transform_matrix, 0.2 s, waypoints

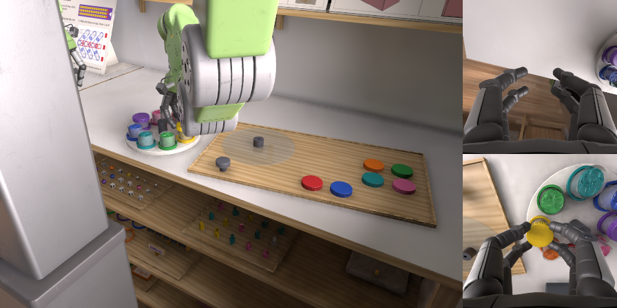R 414 151 860, 0 0 -100, -4 100 0, 27, tips 19 -21 146, 18 22 145, -18 22 146, -18 -21 146. L 328 496 935, 0 0 -100, 23 -97 0, 40, tips 18 28 147, 18 -28 147, -18 -28 146, -18 28 147. Base. Camera -256 -385 1277, 74 43 -52, 51 -86 1
right matrix: -0.999 -0.041 -0.002 0.414 -0.041 0.999 0.000 0.151 0.002 0.000 -1.000 0.860; gripper: 0.027; thumb: 0.019 -0.021 0.146; index: 0.018 0.022 0.145; middle: -0.018 0.022 0.146; ring: -0.018 -0.021 0.146
left matrix: 0.972 0.233 -0.005 0.328 0.233 -0.972 0.001 0.496 -0.004 -0.002 -1.000 0.935; gripper: 0.040; thumb: 0.018 0.028 0.147; index: 0.018 -0.028 0.147; middle: -0.018 -0.028 0.146; ring: -0.018 0.028 0.147
base: 0.000 0.000 0.000

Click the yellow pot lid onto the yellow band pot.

right matrix: -0.999 -0.041 -0.002 0.413 -0.041 0.999 0.001 0.151 0.002 0.001 -1.000 0.854; gripper: 0.012; thumb: 0.018 -0.009 0.142; index: 0.020 0.004 0.139; middle: -0.016 0.004 0.139; ring: -0.016 -0.004 0.140
left matrix: 0.972 0.233 -0.004 0.328 0.233 -0.972 0.001 0.496 -0.004 -0.002 -1.000 0.935; thumb: 0.018 0.029 0.147; index: 0.018 -0.027 0.147; ring: -0.018 0.029 0.147
